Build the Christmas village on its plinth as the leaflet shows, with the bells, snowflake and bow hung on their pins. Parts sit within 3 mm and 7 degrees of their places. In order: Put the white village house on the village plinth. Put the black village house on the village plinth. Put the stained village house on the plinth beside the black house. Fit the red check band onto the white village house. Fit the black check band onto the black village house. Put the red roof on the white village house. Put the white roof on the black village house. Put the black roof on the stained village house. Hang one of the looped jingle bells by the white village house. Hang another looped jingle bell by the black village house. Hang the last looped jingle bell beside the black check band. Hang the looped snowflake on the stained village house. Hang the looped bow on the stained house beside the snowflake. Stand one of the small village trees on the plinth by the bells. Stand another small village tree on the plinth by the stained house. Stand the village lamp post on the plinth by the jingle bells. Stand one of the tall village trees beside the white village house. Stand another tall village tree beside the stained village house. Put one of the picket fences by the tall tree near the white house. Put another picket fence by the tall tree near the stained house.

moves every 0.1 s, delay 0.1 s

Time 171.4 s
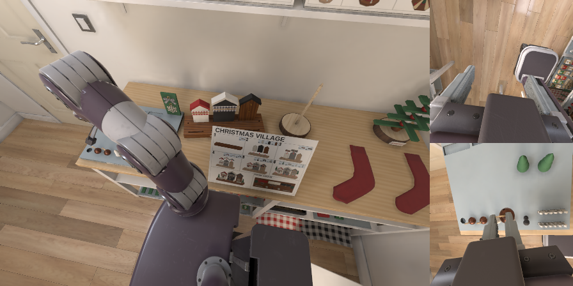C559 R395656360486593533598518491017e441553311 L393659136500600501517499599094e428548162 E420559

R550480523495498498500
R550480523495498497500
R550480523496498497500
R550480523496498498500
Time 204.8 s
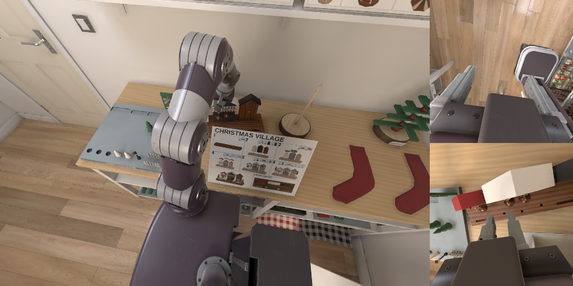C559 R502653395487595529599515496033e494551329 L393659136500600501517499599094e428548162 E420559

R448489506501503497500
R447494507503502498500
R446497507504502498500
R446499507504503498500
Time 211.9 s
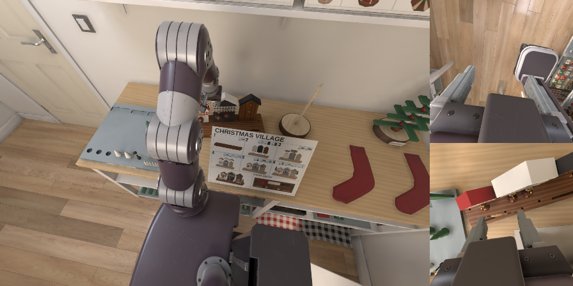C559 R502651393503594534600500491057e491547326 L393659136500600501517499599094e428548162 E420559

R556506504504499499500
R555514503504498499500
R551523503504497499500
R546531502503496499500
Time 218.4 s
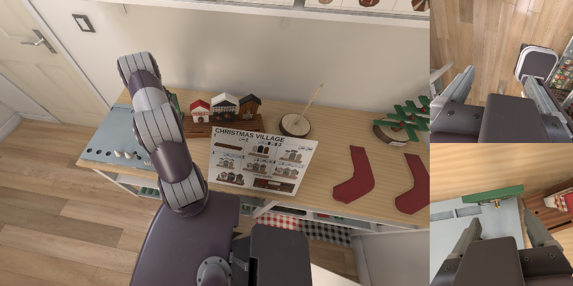C559 R437671410507593536599499484079e454570342 L393659136500600501517499599094e428548162 E420559

hold
hold
R501500502
R501501504
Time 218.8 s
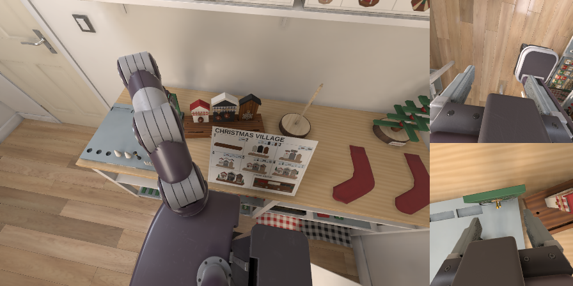C559 R436671410506593537599500484079e454570342 L393659136500600501517499599094e428548162 E420559

R502501505
R502501504
R502501505500500501500
R502501505499499501500
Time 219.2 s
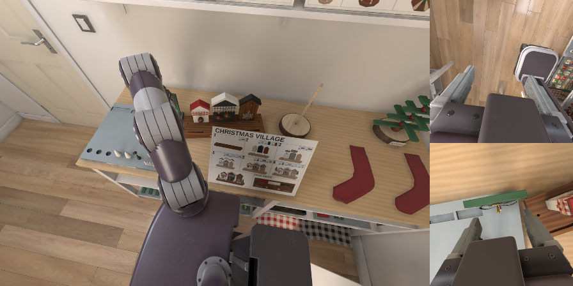C559 R437672412506593537599500484079e454572343 L393659136500600501517499599094e428548162 E420559

R502501505
R501501504
R501501504
R501500503
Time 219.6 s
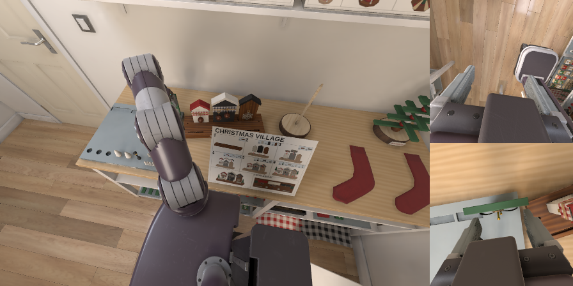C559 R437673414505593536599500485079e454573345 L393659136500600501517499599094e428548162 E420559

R501499503
R501499502
R502499502
R502499503
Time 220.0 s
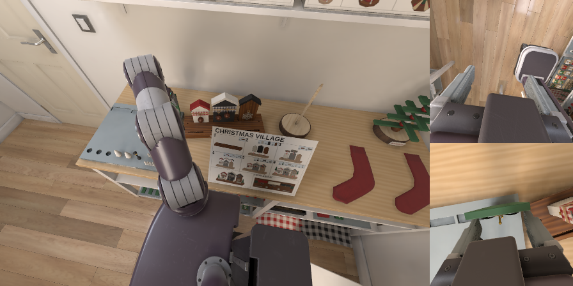C559 R437673416505593536599500485079e454574346 L393659136500600501517499599094e428548162 E420559

R501499503
R501499499
hold
hold
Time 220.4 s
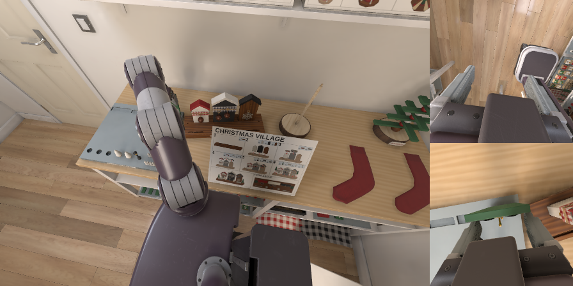C559 R437673416505593536599500485079e454575346 L393660136500600501517499599094e428548162 E420559

hold
hold
hold
R500499500500500500477
hold
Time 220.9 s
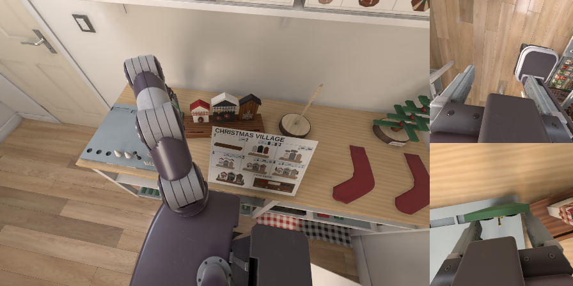C559 R437673416505593536599500485079e454574346 L393659136500600501517499599094e428548162 E420559

hold
hold
hold
hold
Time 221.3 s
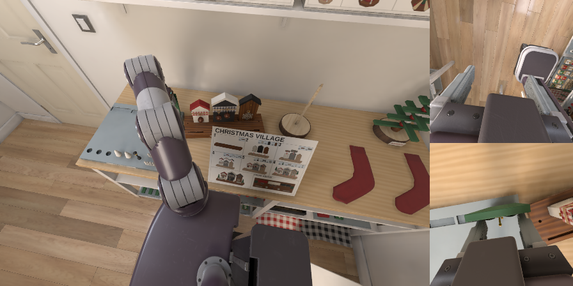C559 R437673416505593536599500485057e454575346 L393659136500600501517499599094e428548162 E420559

hold
hold
hold
R502498499
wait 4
R500494494
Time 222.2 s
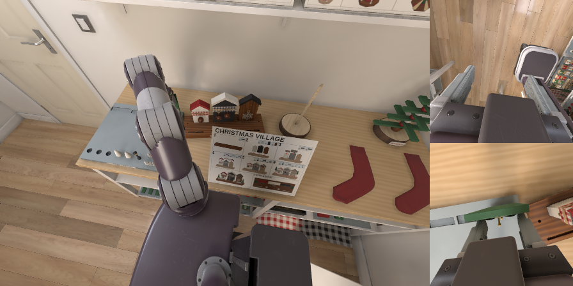C559 R437673416505593536599500485056e454574346 L393659136500600501517499599094e428548162 E420559

R500489488
R500490489
hold
hold
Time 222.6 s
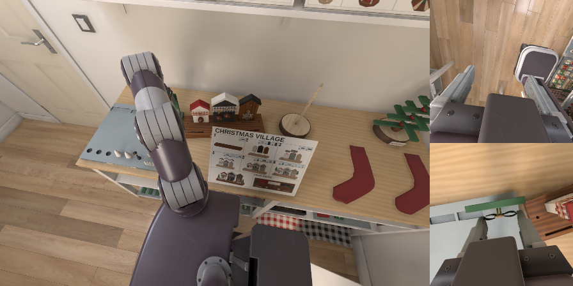C559 R437670413505593536599500485056e455571344 L393659136500600501517499599094e428548162 E420559

hold
hold
hold
hold
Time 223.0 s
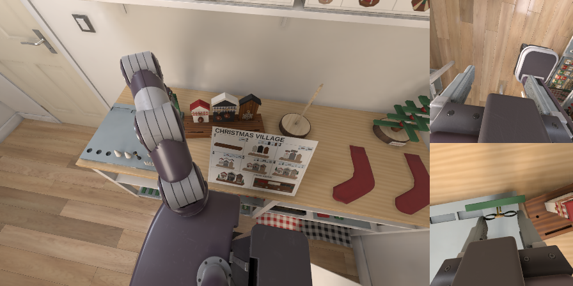C559 R437670413505593536599500485056e455571343 L393659136500600501517499599094e428548162 E420559

R502494493
R505488488
R516480486500500499500
R528474488500499499500
